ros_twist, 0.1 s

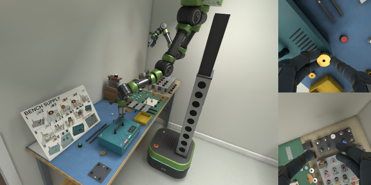R 534 -265 1243, 37 -4 -93, -26 -96 -6, 42, tips 0 -30 145, 12 29 147, -12 29 146. L 330 624 906, 0 0 -100, 72 -69 0, 16, tips 0 18 145, 12 -16 147, -12 -15 146. Base. Camera -145 1382 1556, 37 -81 -46, -88 -46 9

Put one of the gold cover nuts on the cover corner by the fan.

right_twist: {linear: {x: 0.000, y: 0.000, z: 0.000}, angular: {x: 0.00, y: 0.00, z: 0.00}}
right_gripper: {position: 0.042}
right_thumb: {thumb_x: 0.000, thumb_y: 0.000, thumb_z: 0.000}
right_index: {index_x: 0.000, index_y: 0.000, index_z: 0.000}
right_middle: {middle_x: 0.000, middle_y: 0.000, middle_z: 0.000}
left_twist: {linear: {x: 0.004, y: -0.002, z: -0.006}, angular: {x: 0.00, y: 0.00, z: 0.00}}
left_gripper: {position: 0.002}
left_thumb: {thumb_x: 0.000, thumb_y: 0.000, thumb_z: 0.000}
left_index: {index_x: 0.000, index_y: 0.000, index_z: 0.000}
left_middle: {middle_x: 0.000, middle_y: 0.000, middle_z: 0.000}
cmd_vel: {linear: {x: 0.000, y: 0.000}, angular: {z: 0.00}}
